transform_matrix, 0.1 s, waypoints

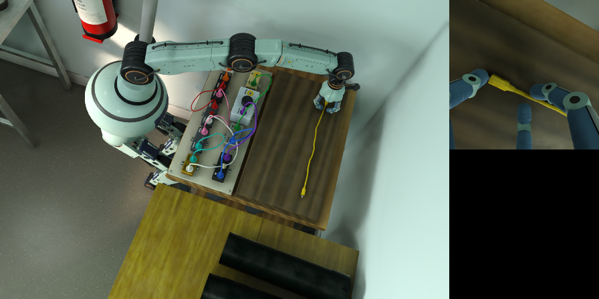R 663 172 847, 7 0 -100, -10 -99 -1, 45, tips 0 -56 146, 14 9 147, -15 9 147. Base. Camera 440 -784 2196, -7 43 -90, 95 31 8
matrix: 0.992 -0.100 0.071 0.663 -0.100 -0.995 0.000 0.172 0.071 -0.007 -0.997 0.847; gripper: 0.045; thumb: 0.000 -0.056 0.146; index: 0.014 0.009 0.147; middle: -0.015 0.009 0.147
base: 0.000 0.000 0.000

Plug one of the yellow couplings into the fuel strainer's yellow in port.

matrix: 0.993 -0.088 0.074 0.664 -0.089 -0.996 0.000 0.174 0.073 -0.007 -0.997 0.842; index: 0.015 0.009 0.147; middle: -0.016 0.010 0.146
